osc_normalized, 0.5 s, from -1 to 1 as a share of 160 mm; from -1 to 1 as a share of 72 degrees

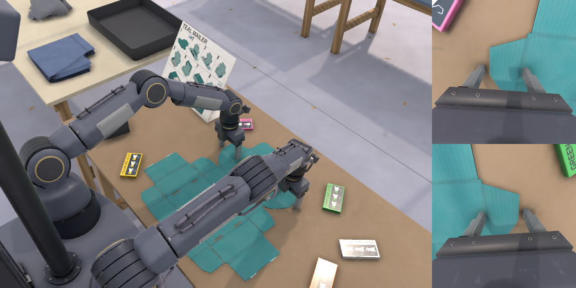R 657 -144 14, 0 3 -100, 0 -100 -3, 78. L 656 144 14, 0 -3 -100, 1 -100 3, 78. Base. Camera -48 -623 1098, 45 54 -71, 77 -64 0

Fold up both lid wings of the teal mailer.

[0.010, 0.086, 0.026, -0.016, 0.002, -0.001, -0.41, 0.005, -0.088, 0.027, 0.016, 0.000, 0.001, -0.42, 0.000, 0.000, 0.000]
